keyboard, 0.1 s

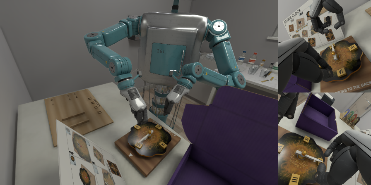R 15 358 399, 7 100 4, 49 0 -87, 11, tips 17 29 106, 17 65 108, 6 44 74. L 138 366 460, -21 98 -5, 52 15 84, 0, tips 15 -38 125, 17 -50 125, 6 -44 72. Base. Camera 1288, 2 50 87, 100 -5 0

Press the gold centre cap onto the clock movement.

R> a14 w3 e4 l1 L> a16 f5 s13 e3 l3
